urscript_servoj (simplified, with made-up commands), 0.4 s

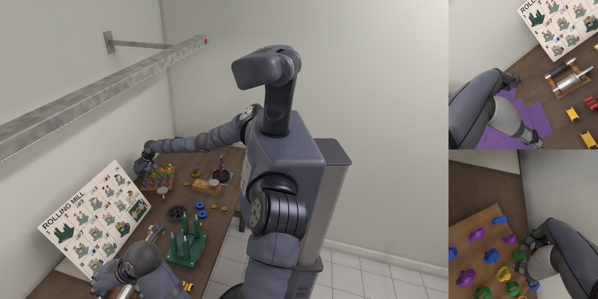R joints 42 33 -19 34 39 -48 -47, 619 -532 48, -12 -41 -91, 91 32 -26, 8, tips 15 30 125, 15 63 126, 6 44 72, -10 40 64, -21 39 57. L joints 16 42 -10 131 43 -91 19, 455 239 289, 0 0 -100, -95 30 0, 96, tips 15 12 123, 21 -106 124, 4 -106 125, -13 -107 122, -28 -104 102. Torso joints 844. Base. Camera 190 622 981, -1 -84 -55, -100 0 1
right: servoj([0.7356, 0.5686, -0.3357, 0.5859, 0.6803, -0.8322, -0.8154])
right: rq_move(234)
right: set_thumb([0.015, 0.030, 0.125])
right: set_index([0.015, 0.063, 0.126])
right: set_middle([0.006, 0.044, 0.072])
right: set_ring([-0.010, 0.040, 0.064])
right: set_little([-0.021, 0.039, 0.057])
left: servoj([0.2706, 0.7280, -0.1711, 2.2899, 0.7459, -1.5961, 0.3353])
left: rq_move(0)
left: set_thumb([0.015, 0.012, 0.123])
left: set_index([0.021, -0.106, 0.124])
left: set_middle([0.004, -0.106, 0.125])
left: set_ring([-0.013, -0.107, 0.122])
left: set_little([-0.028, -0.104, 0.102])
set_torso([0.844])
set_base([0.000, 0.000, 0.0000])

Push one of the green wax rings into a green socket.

right: servoj([0.6939, 0.6477, -0.3335, 0.7971, 0.6806, -1.0237, -0.7524])
right: rq_move(255)
right: set_thumb([0.016, 0.037, 0.123])
right: set_index([0.016, 0.057, 0.124])
right: set_middle([0.006, 0.044, 0.067])
right: set_ring([-0.010, 0.041, 0.060])
right: set_little([-0.021, 0.040, 0.054])
set_base([0.000, 0.000, -0.0001])
